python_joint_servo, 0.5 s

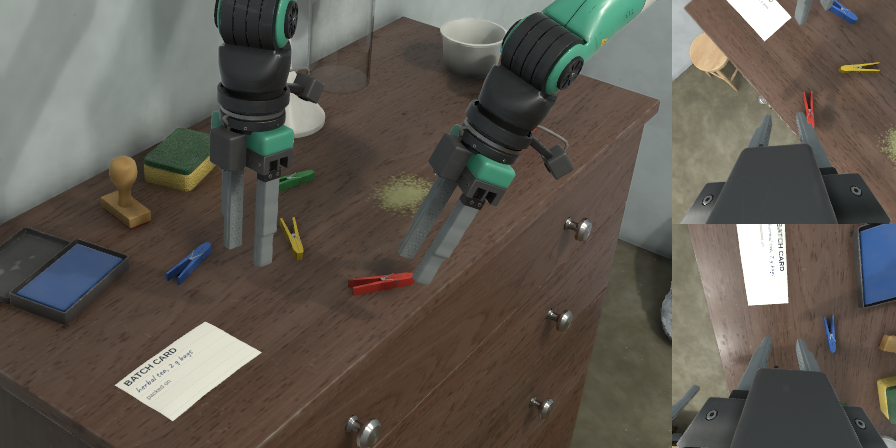R joints -28 41 9 0 -43 32, 358 -6 851, 9 5 -99, -6 -100 -6, 36. L joints -5 -16 87 15 -49 -34, 248 131 848, 36 -22 -90, -52 -85 0, 36. Torso joints 562. Base. Camera 1001 659 1490, -64 -54 -55, -67 74 5
right.servo_j([-0.495, 0.714, 0.149, 0.004, -0.756, 0.553])
right.gripper.move(0.036)
left.servo_j([-0.090, -0.278, 1.514, 0.256, -0.851, -0.591])
left.gripper.move(0.036)
torso.move(0.562)
base.move(0.000, 0.000, 0.000)

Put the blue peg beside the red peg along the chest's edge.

right.servo_j([-0.382, 0.248, 0.836, -0.028, -0.743, 0.253])
